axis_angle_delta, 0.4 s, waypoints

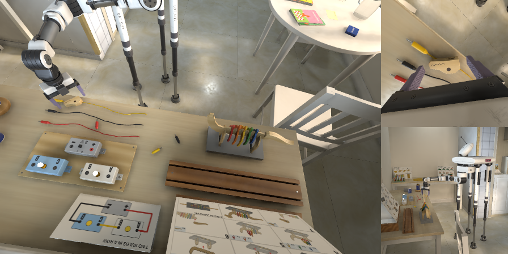R 497 -483 747, 1 0 -100, -36 93 0, 102. Base. Camera 1141 -206 1432, -41 24 -88, 38 92 8

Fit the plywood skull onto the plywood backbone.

position: -0.1 0.0 -1.2; rotation: -0.99 -0.04 -0.16 0.1
base: 0.0 0.0 0.0
